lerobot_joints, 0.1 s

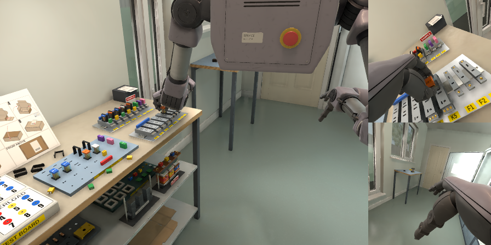R joints -46 11 139 17 -26 17, 316 -239 211, 45 38 -81, 89 -17 42, 96, tips 15 -12 123, 26 105 124, 5 106 125, -16 106 122, -40 102 103. L joints 11 16 74 -20 -76 78, 476 501 76, 0 0 -100, -23 -97 0, 22, tips 15 -30 124, 22 -66 125, 5 -66 125, -12 -43 55, -28 -40 51. Torso joints 641. Base. Camera -803 2 655, 86 26 -44, 27 -96 -3
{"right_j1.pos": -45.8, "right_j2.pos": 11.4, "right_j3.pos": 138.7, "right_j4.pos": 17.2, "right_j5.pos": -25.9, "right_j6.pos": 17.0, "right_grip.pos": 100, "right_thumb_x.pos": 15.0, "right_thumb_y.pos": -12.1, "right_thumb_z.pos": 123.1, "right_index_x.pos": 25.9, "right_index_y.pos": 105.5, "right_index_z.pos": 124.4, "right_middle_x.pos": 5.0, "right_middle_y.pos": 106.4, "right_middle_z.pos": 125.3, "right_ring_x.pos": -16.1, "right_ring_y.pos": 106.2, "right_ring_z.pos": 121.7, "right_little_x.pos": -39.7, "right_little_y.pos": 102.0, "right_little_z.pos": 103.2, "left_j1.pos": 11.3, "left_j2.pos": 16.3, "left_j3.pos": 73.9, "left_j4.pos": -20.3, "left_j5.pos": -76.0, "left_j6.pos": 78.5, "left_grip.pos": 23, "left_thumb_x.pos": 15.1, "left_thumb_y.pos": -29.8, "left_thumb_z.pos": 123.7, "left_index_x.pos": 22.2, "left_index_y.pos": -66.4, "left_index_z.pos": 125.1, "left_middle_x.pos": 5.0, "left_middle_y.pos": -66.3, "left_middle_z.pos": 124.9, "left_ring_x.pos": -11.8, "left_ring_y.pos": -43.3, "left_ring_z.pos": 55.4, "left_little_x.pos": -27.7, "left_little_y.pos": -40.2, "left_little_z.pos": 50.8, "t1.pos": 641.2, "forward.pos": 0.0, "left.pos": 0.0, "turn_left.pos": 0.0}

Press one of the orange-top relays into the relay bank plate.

{"right_j1.pos": -45.8, "right_j2.pos": 11.4, "right_j3.pos": 138.7, "right_j4.pos": 17.3, "right_j5.pos": -26.0, "right_j6.pos": 16.9, "right_grip.pos": 100, "right_thumb_x.pos": 15.0, "right_thumb_y.pos": -12.0, "right_thumb_z.pos": 123.1, "right_index_x.pos": 25.9, "right_index_y.pos": 105.4, "right_index_z.pos": 124.4, "right_middle_x.pos": 5.0, "right_middle_y.pos": 106.3, "right_middle_z.pos": 125.3, "right_ring_x.pos": -16.1, "right_ring_y.pos": 106.2, "right_ring_z.pos": 121.8, "right_little_x.pos": -39.7, "right_little_y.pos": 102.0, "right_little_z.pos": 103.2, "left_j1.pos": 11.5, "left_j2.pos": 16.0, "left_j3.pos": 72.7, "left_j4.pos": -21.4, "left_j5.pos": -75.3, "left_j6.pos": 78.8, "left_grip.pos": 7, "left_thumb_x.pos": 20.3, "left_thumb_y.pos": -64.9, "left_thumb_z.pos": 107.7, "left_index_x.pos": 20.3, "left_index_y.pos": -47.2, "left_index_z.pos": 118.2, "left_middle_x.pos": 5.0, "left_middle_y.pos": -47.6, "left_middle_z.pos": 116.8, "left_ring_x.pos": -11.7, "left_ring_y.pos": -42.9, "left_ring_z.pos": 55.8, "left_little_x.pos": -27.6, "left_little_y.pos": -40.3, "left_little_z.pos": 50.9, "t1.pos": 641.2, "forward.pos": -0.1, "left.pos": 0.1, "turn_left.pos": 0.0}
